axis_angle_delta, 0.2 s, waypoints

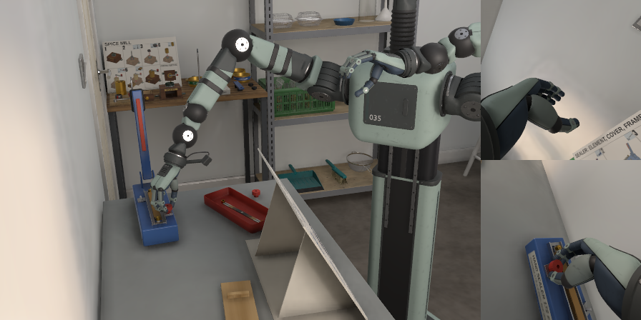R 539 -475 80, -1 1 -100, 99 -17 -1, 18, tips 10 23 104, 21 53 105, 5 55 104, -8 34 51. L 434 2 452, 59 -50 -64, -49 41 -77, 49, tips 12 -8 104, 17 -70 105, 4 -70 105, -11 -71 102. Base. Camera 1567 433 755, -78 -50 -37, -53 85 -4

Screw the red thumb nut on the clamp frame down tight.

right position: 0.1 0.0 0.1; rotation: -0.02 -0.01 -1.00 21.0; gripper: 0.3; thumb: 0.5 2.1 -0.7; index: -0.2 -1.0 -0.3; middle: 0.0 -0.9 -0.3; ring: 0.0 0.0 -0.2
left position: 0.0 0.0 0.0; rotation: 0.45 -0.89 -0.01 0.1; gripper: 4.9; thumb: 0.0 0.0 0.0; index: 0.0 0.0 0.0; middle: 0.0 0.0 0.0; ring: 0.0 0.0 0.0
base: 0.0 0.0 0.0
